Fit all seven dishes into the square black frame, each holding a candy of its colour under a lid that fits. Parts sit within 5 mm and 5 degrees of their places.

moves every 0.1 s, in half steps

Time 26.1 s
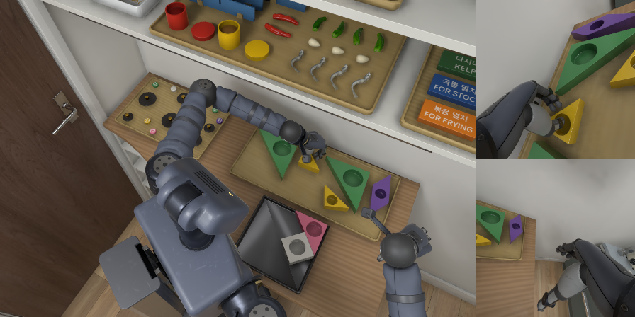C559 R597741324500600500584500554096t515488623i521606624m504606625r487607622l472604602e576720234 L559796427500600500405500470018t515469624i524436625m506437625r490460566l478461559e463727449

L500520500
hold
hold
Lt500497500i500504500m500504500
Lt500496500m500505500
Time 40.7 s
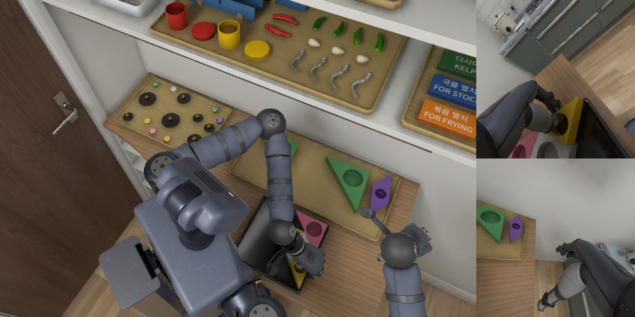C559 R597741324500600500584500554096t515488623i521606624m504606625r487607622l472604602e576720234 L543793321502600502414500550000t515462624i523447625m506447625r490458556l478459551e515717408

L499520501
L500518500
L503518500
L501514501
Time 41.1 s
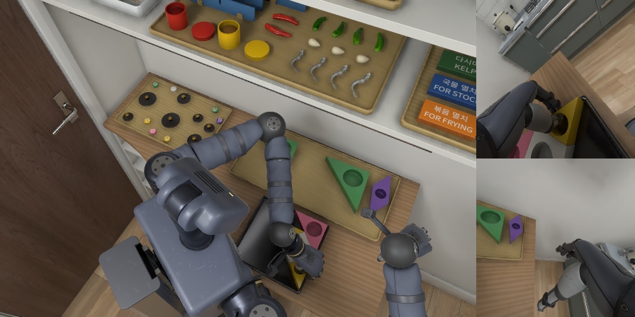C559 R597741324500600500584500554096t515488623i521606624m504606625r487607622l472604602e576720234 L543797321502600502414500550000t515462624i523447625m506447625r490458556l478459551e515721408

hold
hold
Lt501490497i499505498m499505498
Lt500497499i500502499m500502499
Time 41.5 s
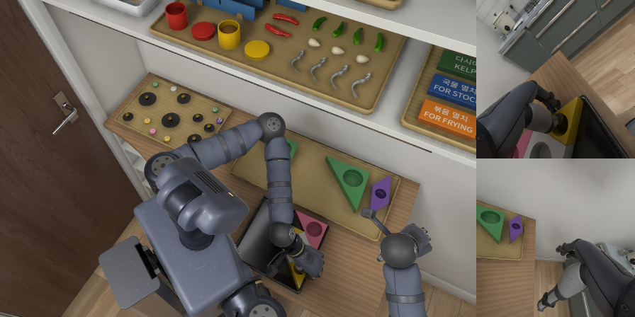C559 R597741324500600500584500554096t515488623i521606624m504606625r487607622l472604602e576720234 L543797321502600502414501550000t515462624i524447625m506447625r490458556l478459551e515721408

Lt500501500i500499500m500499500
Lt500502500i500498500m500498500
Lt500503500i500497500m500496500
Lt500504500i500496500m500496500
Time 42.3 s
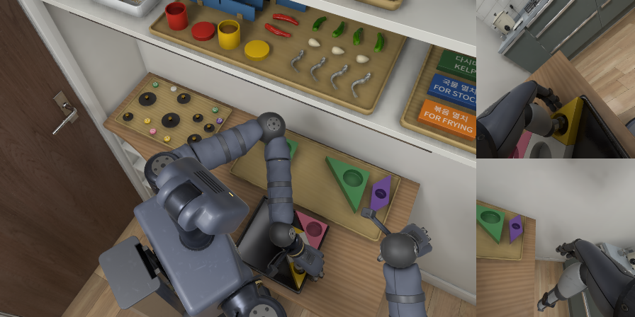C559 R597741324500600500584500554096t515488623i521606624m504606625r487607622l472604602e576720234 L543797321502600502414500550017t515469624i524437625m506437625r490459561l478460555e515721408

Lr500500502l501500502
hold
Lr500500502l500500502
Lr500500502l500500502
hold
L500496500t500503500i500497500m500497500r500500502
L500474500l500500501
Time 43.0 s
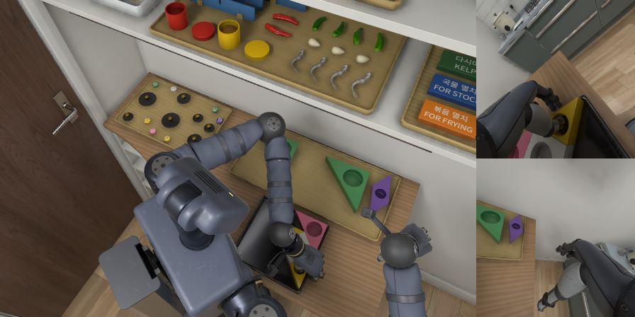C559 R597741324500600500584500554096t515488623i521606624m504606625r487607622l472604602e576720234 L543796321502600502414500550020t515471624i524436625m506435625r490459565l478460559e515721408

L504450504
L524442524500498500500e486448523
L545448548499496501500e476446532
L566460569499494501500e467456544
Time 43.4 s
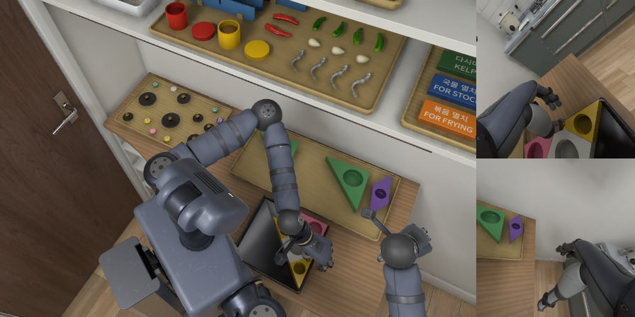C559 R597741324500600500584500554096t515488623i521606624m504606625r487607622l472604602e576720234 L550785328501600502413500549023t515472624i524434625m506434625r490459566l478460559e512711413

L582472585499492501500e466466542
L589482592500490500500e469474537
L589486592500490500500e476484527
L589492592500490500500e483494520
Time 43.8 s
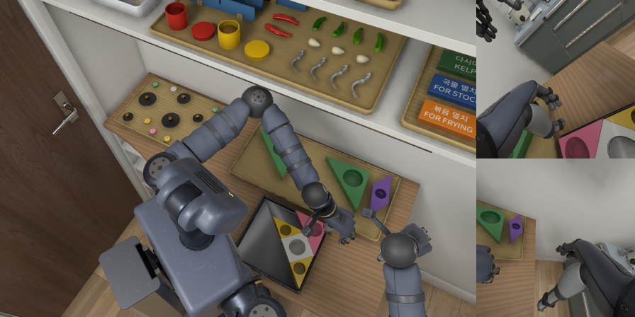C559 R597741324500600500584500554096t515488623i521606624m504606625r487607622l472604602e576720234 L569781348500600501409500542023t515472624i524434625m506434625r490459566l478460559e506706421

L589496592500490500500e490502513
L589504592500490500500e496512507
L589510592499492499500e504526501
L589514592499492499500e508536497
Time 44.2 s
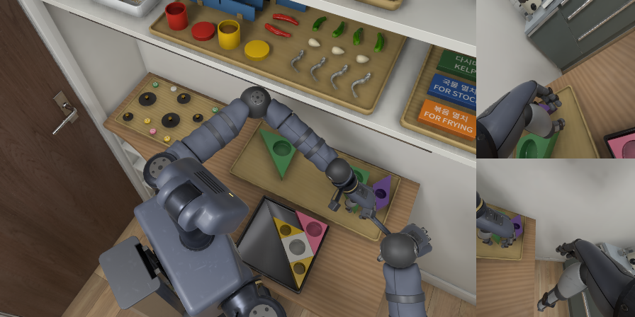C559 R597741324500600500584500554096t515488623i521606624m504606625r487607622l472604602e576720234 L589782368500600500407500536023t515472624i524434625m506434625r490459566l478460559e505708422

L587520591500490500500e514544489
L582524585500490500500e520552480
L575524578500492500500e524552473
L558520558
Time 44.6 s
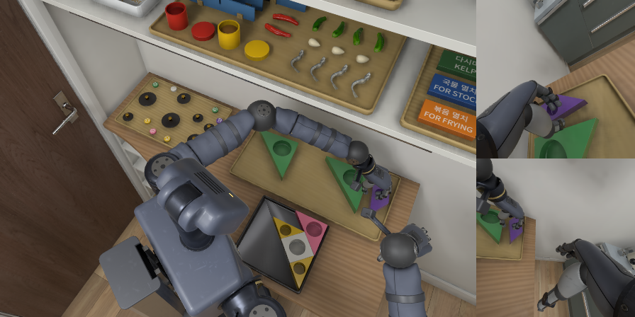C559 R597741324500600500584500554096t515488623i521606624m504606625r487607622l472604602e576721235 L606787386499600499404499530023t515472624i524434625m506434625r490459566l478460559e509719418

L540514540501496499500
L520508520
L506502506
hold
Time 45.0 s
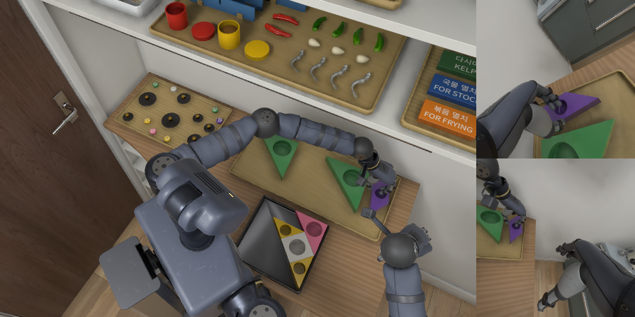C559 R597741324500600500584500554096t515488623i521606624m504606625r487607622l472604602e576721235 L610789390500600500404500528023t515472624i524434625m506434625r490459566l478460559e511724415

hold
L500518500
L500536500
L500540500
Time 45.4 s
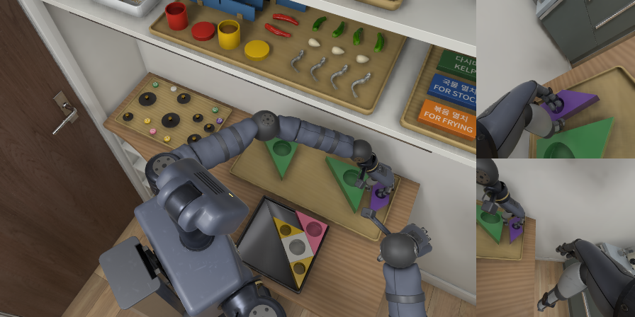C559 R597741324500600500584500554096t515488623i521606624m504606625r487607622l472604602e576721235 L610794390500600500404500528023t515472624i524434625m506434625r490459566l478460559e511726414

L500532500
L500518500
hold
hold
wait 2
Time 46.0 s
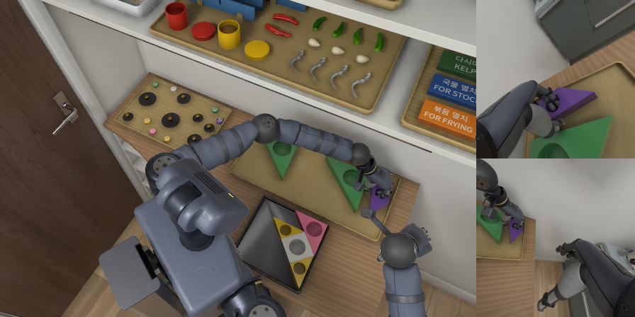C559 R597741324500600500584500554096t515488623i521606624m504606625r487607622l472604602e576721235 L610797390500600500404500528023t515472624i524434625m506435625r490459566l478460559e512729413

Lt500496500i500504500m500503500
Lt500495500i500505500m500504500
Lt500495500i500505500m500505500
Lt500496500i500505500m500505500
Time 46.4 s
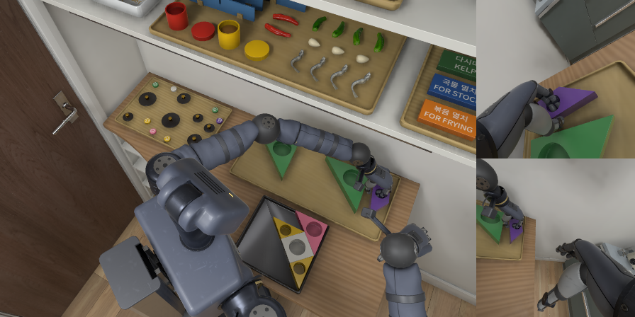C559 R597741324500600500584500554096t515488623i521606624m504606625r487607622l472604602e576721235 L610797390500600500404500528013t515468624i524439626m506439625r490459566l478460559e512729413

L499500499t500496500i500505500m500505500
Lt500496500i500501500m500505500
Lt501500500i500502500m500501500
Lt501494498i499504499m500502499
Lt501489496i499507497m499504497r500500497l501500498
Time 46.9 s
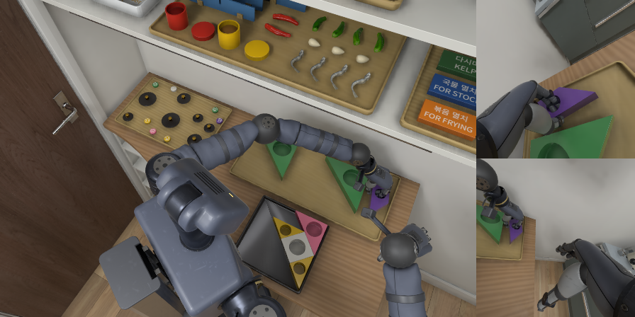C559 R597741324500600500584500554096t515488623i521606624m504606625r487607622l472604602e576721235 L610797390500600500404500528009t515466624i524441626m507442625r490459566l478460559e512729413

hold
Lt501489497i499506498m499505498l501499497
Lr500500497
Ll500500498
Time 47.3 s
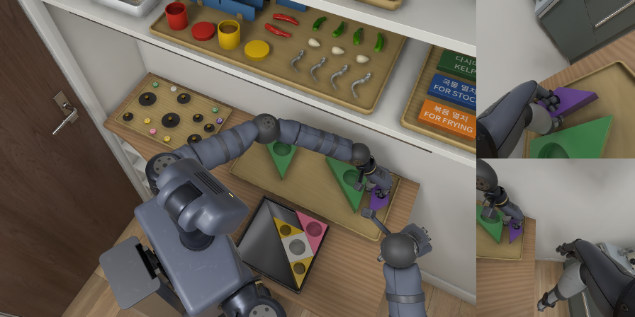C559 R597741324500600500584500554096t515488623i521606624m504606625r487607622l472604602e576721235 L610797390500600500404500528008t515466624i523442625m506442625r491459562l479460556e512729413

Lr499500497l500500498
hold
L500496500m500505498r500500497l500499498
L500474500
L500448500
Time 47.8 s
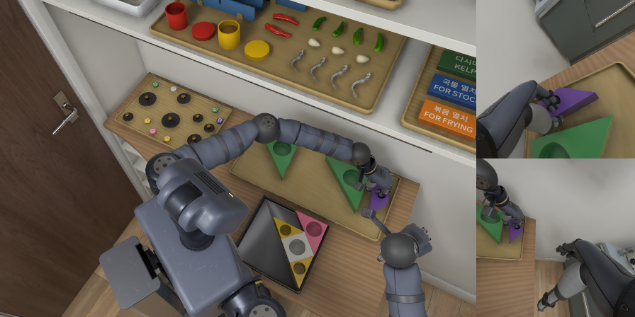C559 R597741324500600500584500554096t515488623i521606624m504606625r487607622l472604602e576721235 L610795390500600500404500528008t515465624i523442625m506442625r490459558l478459553e511728414

L494434500500502500500t501489496m500506497r500499498l500499498e494456514
L484430496500510500500e487458521
L459444493500528500500t501487496i499507498m499507497e472470540
L429462489500546500500t501486496r499499499l500500499
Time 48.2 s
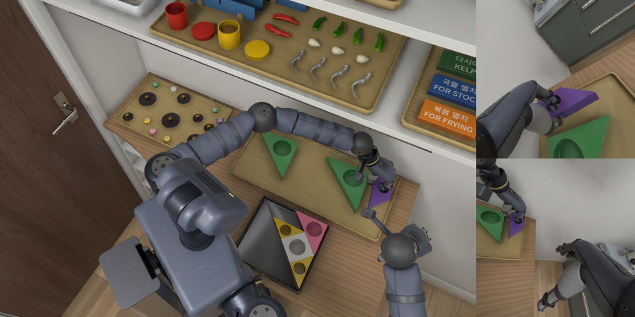C559 R597741324500600500584500554096t515488623i521606624m504606625r487607622l472604602e576720234 L606782389500600500407500538007t515465624i523442626m507442625r490459557l478458551e508720419

L411472487500558500500t501485495i499508497m499508496
L400478484499564501500r499498499
L395486483499568501500e449512548
L397490481499570501500
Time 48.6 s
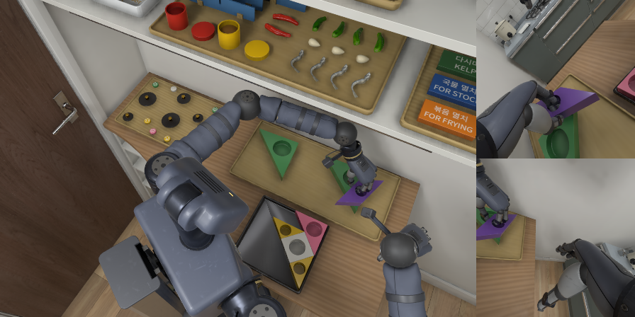C559 R597741324500600500584500554096t515488623i521606624m504606625r487607622l472604602e576721235 L585777386501600501434500575007t514465624i524443625m507442625r489457556l478458551e497721431

L397494481499570501500
L397500481499568501500
L395508483499568501500e472514520
L397512484499568501500e476512516
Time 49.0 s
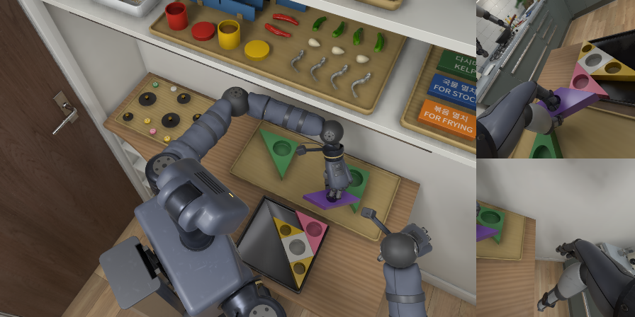C559 R597741324500600500584500554096t515488623i521606624m504606625r487607622l472604602e576721235 L563777382501600501479500598007t514465624i524443625m507442625r489457556l478458551e489724437

L395518483500568503500e480518511
L397522481500568503500e482516510
L407524483499562501500e483514508
L421524486499554501500e490514504
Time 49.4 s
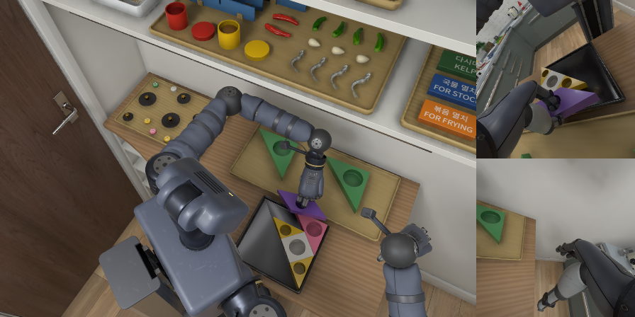C559 R597741324500600500584500554096t515488623i521606624m504606625r487607622l472604602e576720234 L541781378501600500527499596007t514465624i524443625m507442625r489457556l478458551e484727440

L439520490500540503500e496510501
L456514493500528503500
L477506497500516503500
L493502499
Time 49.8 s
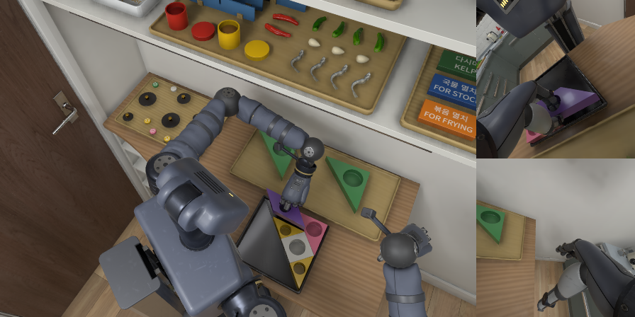C559 R597741324500600500584500554096t515488623i521606624m504606625r487607622l472604602e576721235 L531784377500600500548500588007t514465624i524443625m507442625r489457556l478458551e483729440

hold
hold
L499508501496496501500
L497516506492492503500
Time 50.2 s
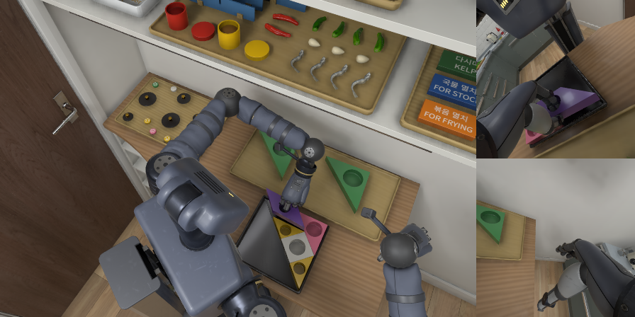C559 R597741324500600500584500554096t515488623i521606624m504606625r487607622l472604602e576721235 L531785377499600499548501588007t514465624i524443625m507442625r489457556l478458551e483730440

L496518507489492503500
L497516506490494504500
L500518503494496503500
L500522500
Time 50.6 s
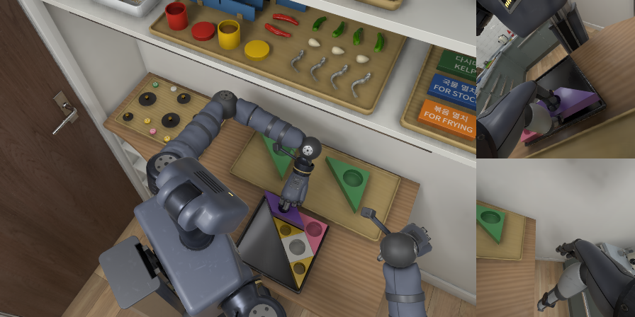C559 R597741324500600500584500554096t515488623i521606624m504606625r487607622l472604602e576721235 L531789378497600492544508590007t514465624i524443625m507442625r489457556l478458551e480734441

L501524496
L504526493
L504522496
L500518500
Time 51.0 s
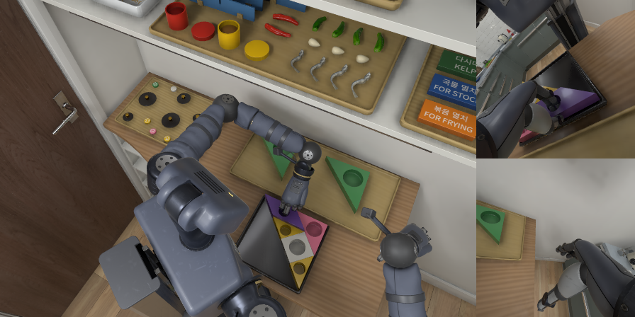C559 R597741324500600500584500554096t515488623i521606624m504606625r487607622l472604602e576721235 L531794377497600492543508590007t514465624i524443625m507442625r489457556l478458551e481737440

L499518501
L497516503e500500500
L499510501
hold
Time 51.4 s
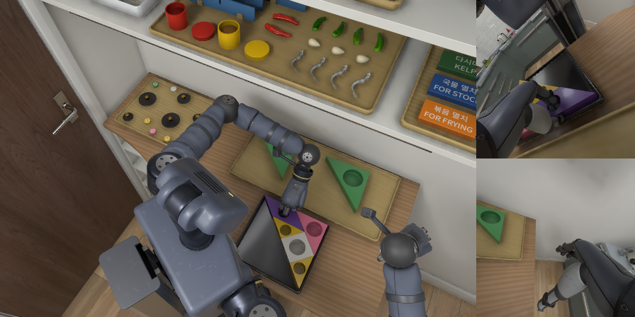C559 R597741324500600500584500554096t515488623i521606624m504606625r487607622l472604602e576721235 L531797377497600492543508590007t514465624i524443625m507442625r489457556l478458551e481737440

Lt502486495i499507498m499509495
hold
Lt502489497i499505499m499507497
Lt501496499i500502499m500502499
Lt500501500i500499500m500499500
Lt500502500i500498500m500498500
Lt500503500i500497500m500497500
Lt500504500i500496500m500496500
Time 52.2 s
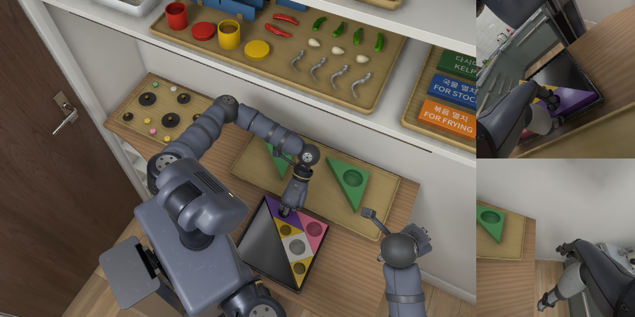C559 R597741324500600500584500554096t515488623i521606624m504606625r487607622l472604602e576721234 L531797377497600493543508590013t514468624i524440626m507439625r489457556l478458551e481737440

Lt500507500i500492499m500493500r500502504l501502504
Lt500504500i500494500m500495500l500501503
Lr500502507l501502506
Lm499499500r500500504l500500503
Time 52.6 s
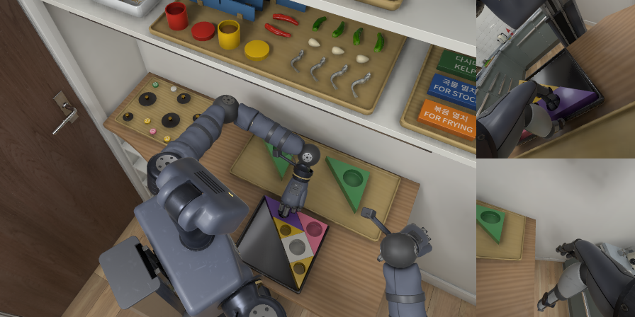C559 R597741324500600500584500554096t515488623i521606624m504606625r487607622l472604602e576721235 L531797377497600492543508590023t514472624i524433626m507434625r490459561l478460556e481737440

Lr500500504l500500503
Ll500500502
Lr500500502
Lr500500502
Ll501500501
L499496499t501502500i500499500m500499500r500501501
